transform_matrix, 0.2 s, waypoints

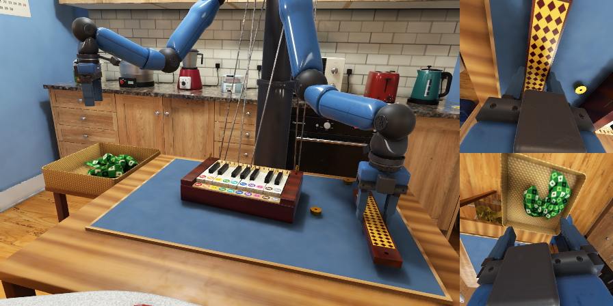R 623 -159 227, 0 0 -100, -50 -87 0, 94. L 252 674 50, 0 0 -100, 59 -81 0, 48. Base. Camera 886 913 401, -60 -73 -33, -78 63 3
right matrix: 0.865 -0.501 -0.004 0.623 -0.501 -0.865 -0.001 -0.159 -0.003 0.003 -1.000 0.227; gripper: 0.094
left matrix: 0.807 0.590 -0.001 0.252 0.590 -0.807 0.000 0.674 -0.001 -0.001 -1.000 0.050; gripper: 0.048
base: 0.000 0.000 0.000

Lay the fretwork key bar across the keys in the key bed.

right matrix: 0.865 -0.501 -0.004 0.623 -0.501 -0.865 0.000 -0.160 -0.003 0.002 -1.000 0.227
left matrix: 0.827 0.562 -0.001 0.253 0.562 -0.827 0.000 0.667 -0.001 -0.001 -1.000 0.101; gripper: 0.039
